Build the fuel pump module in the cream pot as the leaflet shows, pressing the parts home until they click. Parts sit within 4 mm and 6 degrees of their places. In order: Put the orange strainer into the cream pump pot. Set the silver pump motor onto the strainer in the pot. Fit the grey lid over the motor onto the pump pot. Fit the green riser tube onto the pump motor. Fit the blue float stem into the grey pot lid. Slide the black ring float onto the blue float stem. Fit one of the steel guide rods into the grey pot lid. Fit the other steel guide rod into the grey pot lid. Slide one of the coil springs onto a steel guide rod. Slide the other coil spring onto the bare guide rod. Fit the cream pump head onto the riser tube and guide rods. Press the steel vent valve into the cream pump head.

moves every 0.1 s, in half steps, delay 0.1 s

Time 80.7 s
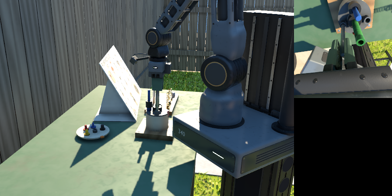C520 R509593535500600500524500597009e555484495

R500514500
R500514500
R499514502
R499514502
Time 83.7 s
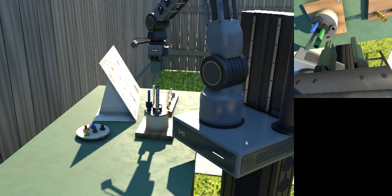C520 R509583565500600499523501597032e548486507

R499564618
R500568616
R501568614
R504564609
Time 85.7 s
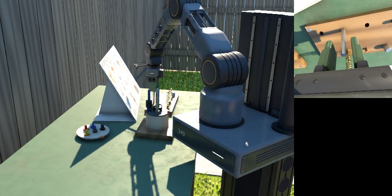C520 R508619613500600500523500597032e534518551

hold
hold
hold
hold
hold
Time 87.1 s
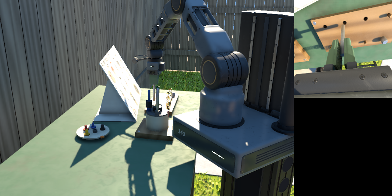C520 R508608610500600500523500597009e535512547

R506440394498498499500
R507450374
R510456369498498499500
R510462369
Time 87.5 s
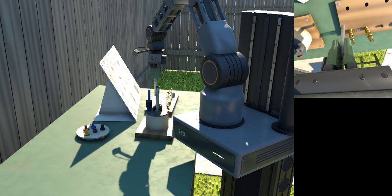C520 R510596588500600500523500597009e539497531

R509464366
R509474371
R510486381
R509504408497498501500
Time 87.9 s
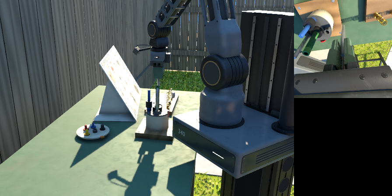C520 R512589562500600501522499598009e547487509

R505514439
R501514472
hold
R500502500
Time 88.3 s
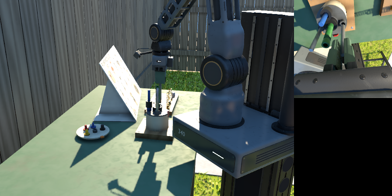C520 R513590551500600500521500598009e552485501

hold
hold
R500508500
R499512502
R499514502
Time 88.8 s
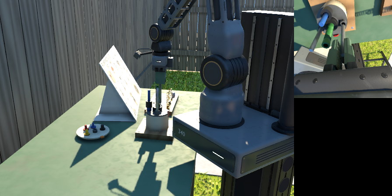C520 R513591550500600499521501598009e552485501

R499514502
R500514500
R500514500
R500514500
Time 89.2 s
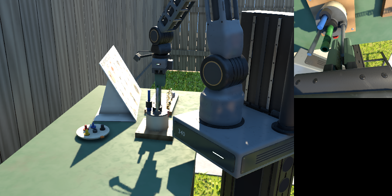C520 R513593551500600500521500598009e550485503

R500514500
R500514500
R500514500
R499514502
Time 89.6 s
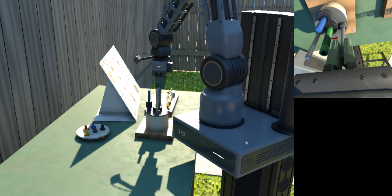C520 R513596550500600500521500598009e549486504

R499516502
R500520500
R500524500
hold
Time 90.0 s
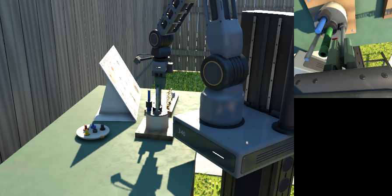C520 R513596551500600500521500598009e549486505

hold
hold
R501512498
R501504498501500498512
R501502498
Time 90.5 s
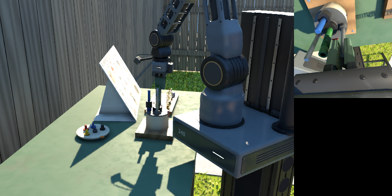C520 R513596551499600500521500598009e549486505

hold
hold
hold
hold
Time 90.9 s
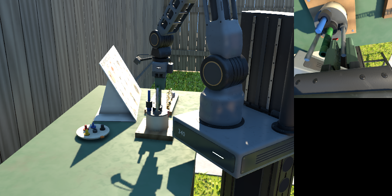C520 R513596550500600500521500598019e549486504

R499498502
R499482502
R501462503
R504452509500504500500
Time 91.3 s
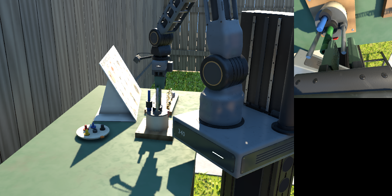C520 R513594550500600500521500598021e550485503

R506454520500510500517
R515466550500524500500
R526480578500540500500
R533508601498558499500
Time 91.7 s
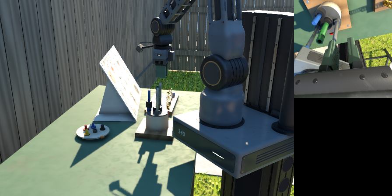C520 R515585557500600500533500594021e553485500

R533538609500568500500
R530568602500574500500
R526586590501576498500
R520592577501572498500
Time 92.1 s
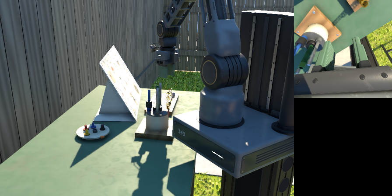C520 R521593578500600499573500568038e548489516

R515588566502564501500
R513568551502548501500
R510544537502534501500
R504522519500518500500
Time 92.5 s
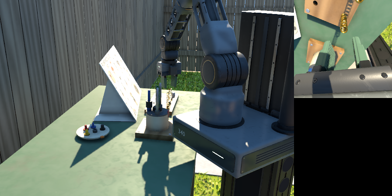C520 R525608590500600499594500534038e544498534

hold
hold
hold
hold
R497520505
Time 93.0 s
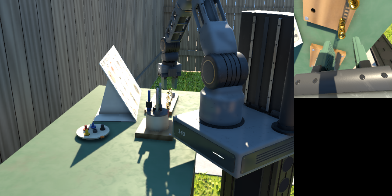C520 R525610592500600499596500529038e544500536

R495540508
R495554508
R497558505
R499552502
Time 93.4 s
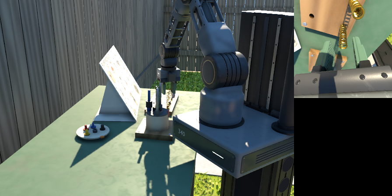C520 R524617593500600499596500529038e542503540

R500542500
R500524500
hold
hold
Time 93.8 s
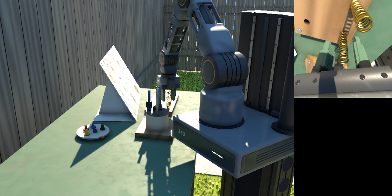C520 R524624593500600499596500529038e540508545

R500502500500500500475
hold
hold
hold
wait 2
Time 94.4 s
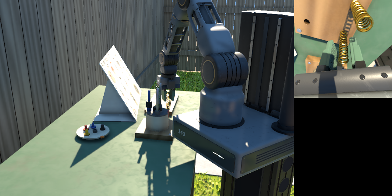C520 R524624593500600499596500529022e540508545

hold
hold
hold
R500502500500500500496
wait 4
R502480501
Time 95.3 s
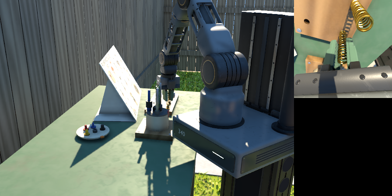C520 R524624593500600499596500529016e540508545

R500456500
R500428488
R498412473502502501500
R496406450502506501500
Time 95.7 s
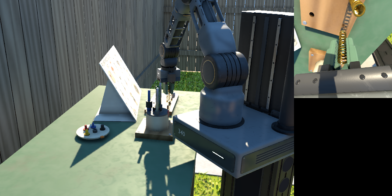C520 R524613592500600500596500529016e542503540

R496410429500512500500
R495416414500520500500
R495422407500530500500
R491426402498540499500
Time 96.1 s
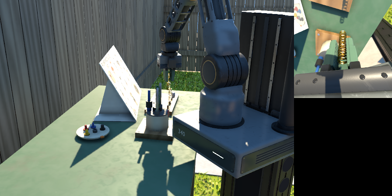C520 R523594577500600501598500518016e547490520

R489432403497546501500
R484442407497548501500
R478454415497544501500
R474472436497530501500
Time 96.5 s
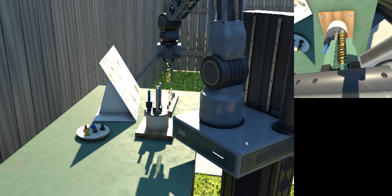C520 R521581557500600501599500486015e555484498

R475488458499516502500
R484500480
hold
hold
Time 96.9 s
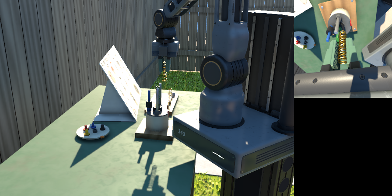C520 R517578549500600501597500476015e560484491

hold
R483504504
R472506506
R475514506
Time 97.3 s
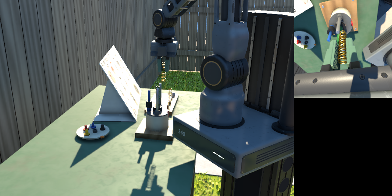C520 R515578549500600501597500476015e559484492

R491520504
R499514502500500500500
hold
hold
